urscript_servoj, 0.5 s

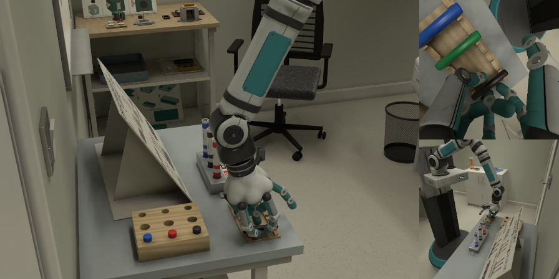R joints -17 55 98 0 42 -91, 507 137 28, -25 -8 -97, -31 95 0, 24, tips 0 -18 146, 85 -28 147, 12 17 147, -12 16 146, 20 6 93. Torso joints 774. Base. Camera 490 1110 714, 11 -89 -44, -99 -11 -3
servoj([-0.2989, 0.9525, 1.7142, -0.0066, 0.7338, -1.5840])
rq_move(217)
set_thumb([0.000, -0.018, 0.146])
set_index([0.085, -0.028, 0.147])
set_middle([0.012, 0.017, 0.147])
set_ring([-0.012, 0.016, 0.146])
set_little([0.020, 0.006, 0.093])
set_torso([0.774])
set_base([0.000, 0.000, 0.0000])

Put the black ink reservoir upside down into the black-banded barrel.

servoj([-0.2991, 0.9519, 1.7153, -0.0066, 0.7319, -1.5837])
rq_move(229)
set_thumb([0.000, -0.013, 0.146])
set_index([0.085, -0.028, 0.146])
set_middle([0.010, 0.014, 0.147])
set_ring([-0.010, 0.014, 0.146])
set_base([0.000, 0.000, 0.0001])
